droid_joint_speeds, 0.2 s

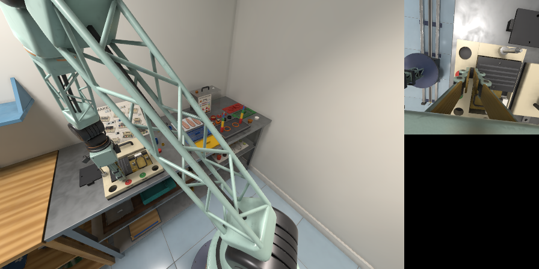R joints -25 38 115 0 27 -64, 659 287 82, 0 0 -100, 100 -1 0, 11. Torso joints 154. Base. Camera 50 161 743, 63 -44 -64, -57 -82 0

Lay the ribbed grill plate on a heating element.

[0.00, 0.01, 0.00, 0.00, 0.00, 0.00, 1.00, 0.000, 0.000, 0.000, 0.00]
